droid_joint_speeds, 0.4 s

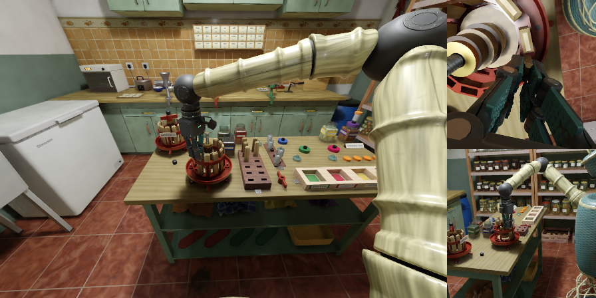R joints 134 25 63 108 -53 -75 16, 625 16 160, 0 0 -100, -80 60 0, 9. Torso joints 399. Base. Head -9 33. Camera 138 -14 488, 83 -13 -54, -16 -99 0

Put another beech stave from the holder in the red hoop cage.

[0.00, 0.00, 0.00, 0.00, 0.00, -0.01, 0.00, 0.80, 0.000, 0.000, 0.000, 0.000, 0.00, 0.00]
